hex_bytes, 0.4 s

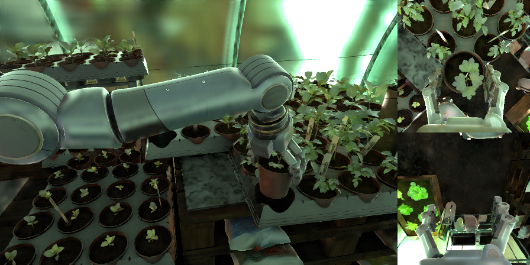R 114 269 -225, 0 100 0, -14 0 99, 104. L 156 302 429, 28 89 35, 78 0 -62, 81. Camera 1268, -2 45 89, 100 4 0

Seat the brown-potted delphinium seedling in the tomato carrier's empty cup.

8008018008008008000006F07F6A1880080080045F
